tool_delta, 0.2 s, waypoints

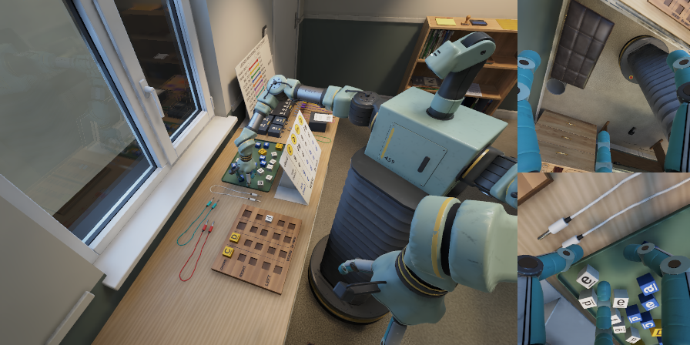R -112 937 834, -5 100 -2, -21 1 98, 53, tips 0 -35 147, 30 17 147, -29 17 146. L 182 468 117, 0 100 0, -59 0 81, 142, tips 0 82 147, 71 -41 147, -71 -41 147. Base. Camera 1820, -4 73 68, 100 6 0

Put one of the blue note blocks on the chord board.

R453611498500495467499t500501500i500500500m500500501 L500499500500500500500 B500500501
